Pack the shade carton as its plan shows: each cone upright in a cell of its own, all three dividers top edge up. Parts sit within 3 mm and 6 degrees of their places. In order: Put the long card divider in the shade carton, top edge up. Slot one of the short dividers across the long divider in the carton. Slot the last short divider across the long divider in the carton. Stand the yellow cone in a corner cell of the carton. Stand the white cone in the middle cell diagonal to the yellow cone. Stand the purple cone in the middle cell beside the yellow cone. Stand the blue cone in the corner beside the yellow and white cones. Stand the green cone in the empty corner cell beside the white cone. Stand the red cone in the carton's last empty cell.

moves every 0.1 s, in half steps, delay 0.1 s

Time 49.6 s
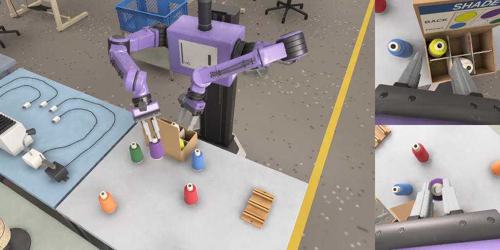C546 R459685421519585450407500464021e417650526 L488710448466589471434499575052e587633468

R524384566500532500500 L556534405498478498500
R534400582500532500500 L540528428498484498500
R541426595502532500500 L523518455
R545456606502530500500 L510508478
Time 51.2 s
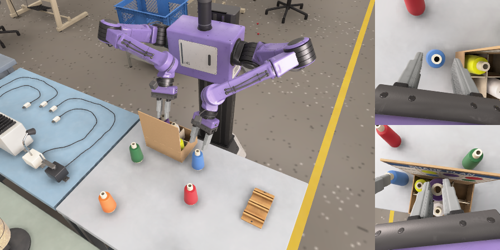C546 R463701456486585449404500526021e407645538 L498716431471590467425500566052e591638467

hold
hold
hold
R502512500 L498506500
R502526500498498502500 L496516497
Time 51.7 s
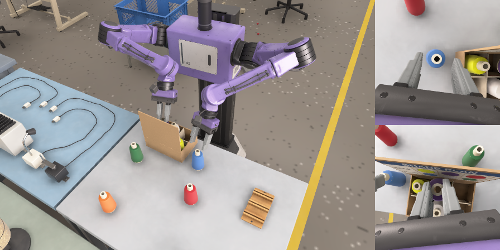C546 R463704456486585449404500527021e407646537 L498716432471590467425500566052e591638467

R502546500 L495532495e483502491
R500558500 L493544493
R500566500 L493548493
R500568500 L493542493
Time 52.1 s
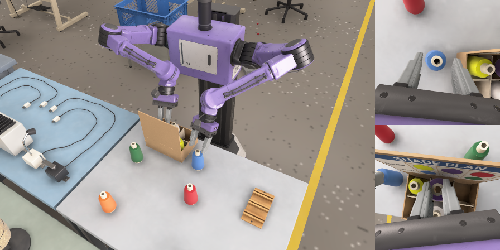C546 R463712456485585449404500527021e407649535 L497722430471590467425500566052e588639465

R500564500 L495528495
R502558500 L496514497500502500460
R500544502 L498504500500502500460
R500532502 L500500500500500500460
